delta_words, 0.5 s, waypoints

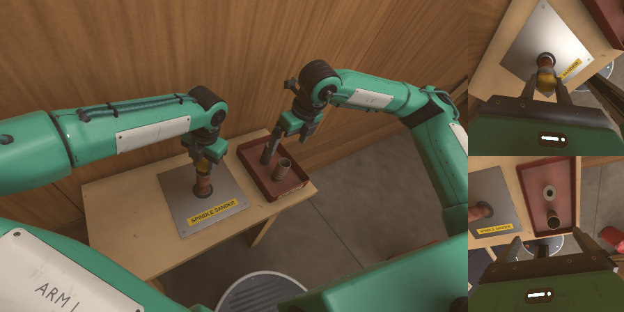R 217 441 416, 0 100 1, 88 0 48, 110. L -22 495 354, 0 100 0, 87 0 -49, 38. Base. Camera 638, 10 77 63, 99 -13 0

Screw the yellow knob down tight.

R right 0 L up 1 away 1 cw 61 close 10 B500500500
